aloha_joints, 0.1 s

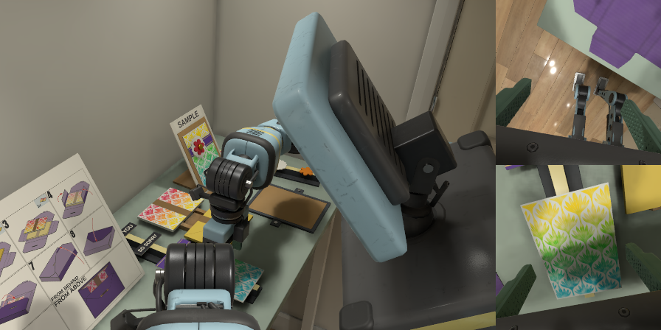R joints 116 50 -82 126 -91 95 92, 420 -201 65, 1 0 -100, -30 -95 -1, 110. L joints 145 51 -87 126 115 -98 77, 382 202 208, 0 0 -100, 0 -100 0, 110. Torso joints 336. Base. Camera 299 577 795, 9 -84 -53, -99 -15 6
[2.537, 0.888, -1.523, 2.202, 1.999, -1.707, 1.351, 1.00, 2.018, 0.878, -1.424, 2.192, -1.597, 1.656, 1.611, 1.00, 0.336, 0.000, 0.000, 0.000]

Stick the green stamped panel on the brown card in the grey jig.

[2.537, 0.889, -1.523, 2.202, 1.999, -1.707, 1.351, 1.00, 1.985, 0.881, -1.441, 2.192, -1.639, 1.633, 1.606, 1.00, 0.336, 0.000, 0.000, 0.000]
